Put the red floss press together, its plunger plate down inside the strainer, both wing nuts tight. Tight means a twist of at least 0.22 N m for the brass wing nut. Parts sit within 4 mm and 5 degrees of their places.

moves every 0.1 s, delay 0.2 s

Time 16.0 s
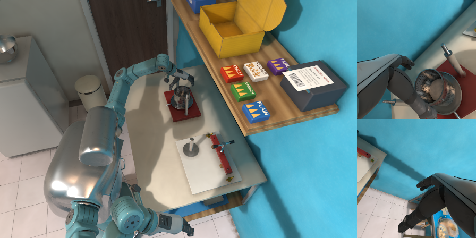C552 R494704295500600500600500492096t515488623i521606624m504606625e438702250 L507748499499600503403500474096t516521618i521385619m504385620e423738506

Lt500491504i502508504m502507504
Lt500494503i502505503m501506504
Li501502501
hold
Lm500501500
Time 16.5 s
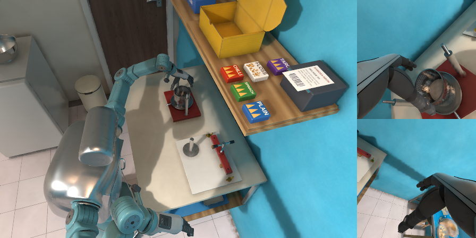C552 R494704295500600500600500492096t515488623i521606624m504606625e438702250 L507748499499600503403500474096t515513623i524393624m506392625e423738506

L501499498t500497501i500503501m500503500
L503499488t500492501i500509501m500509499
L506498476t500487502i500512501m500511500
L509497463t500487501i500511500m500511500
L511496455t500489500i500510499m500512500
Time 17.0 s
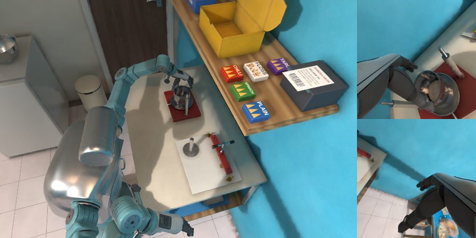C552 R494704295500600500600500492096t515488623i521606624m504606625e438702250 L508748494499600503403500474087t515504625i524404626m506402625e425736505

L512496452t500491500i500510500m500512500
L511495451t500491500i500511500m500512500
L508495450t500490500i500511500m501512500e526481491
L506495450t500491500i500505500m501505500e526480490
L503495450t500499500i500501500m500501500e527479488
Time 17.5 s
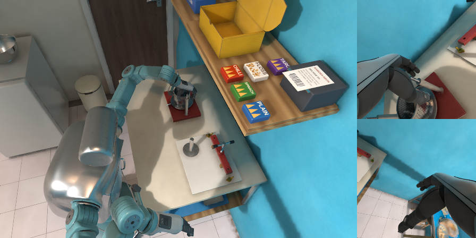C552 R494704295500600500600500492096t515488623i521606624m504606625e438702250 L513746468499600504403500474053t515488625i524421626m506420626e439729502

L502496450499500500500t501493499i500506499m500506499
L502496450t500499500i500502500m500503500
L501498450498501500500t500494499i500504500m500504499
L502501450t499500500i500499500m500499500e528480478
L502503450499500500500i500499500
